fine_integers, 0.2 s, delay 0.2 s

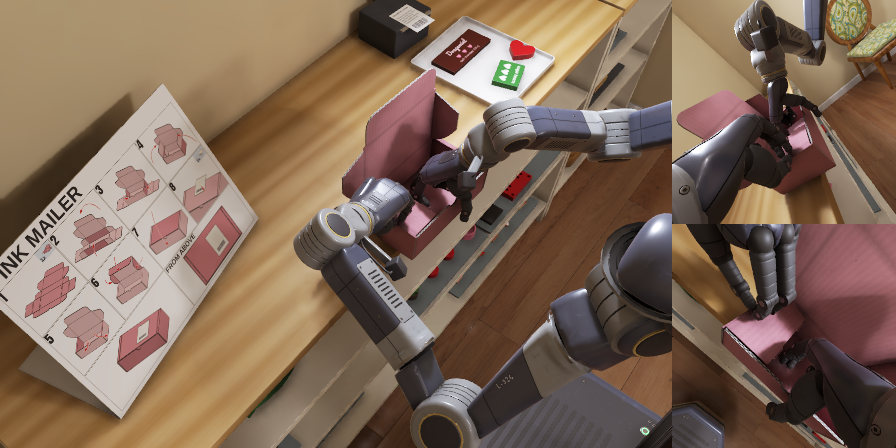R 438 8 825, -20 -1 -98, 97 16 -20, 63, tips 15 8 124, 24 85 126, 6 86 126, -10 41 66, -21 39 60. L 472 117 873, 10 -41 -91, 1 91 -41, 2, tips 15 -42 120, 23 -59 123, 6 -58 122, -10 -41 61, -21 -40 55. Base. Camera 82 767 1816, 38 -48 -79, -77 -63 1
43770,844,82529,-19339,-22742,2071,6268,1499,785,12382,2363,8530,12600,579,8576,12557,-987,4051,6591,-2118,3928,5954,47221,11690,87306,-143,29756,-6394,194,1547,-4181,11979,2261,-5946,12342,590,-5803,12223,-1008,-4057,6093,-2097,-4004,5535,0,0,0

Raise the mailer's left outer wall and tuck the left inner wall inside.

42948,777,81034,-18973,-22381,2707,6440,1507,795,12384,2426,8545,12621,656,8827,12817,-990,4052,6574,-2087,3931,5954,47173,11063,85536,-279,30438,-2638,1503,1547,-3281,12278,2338,-6245,12409,647,-6328,12385,-1008,-4157,5893,-2097,-4104,5335,10,-9,-3
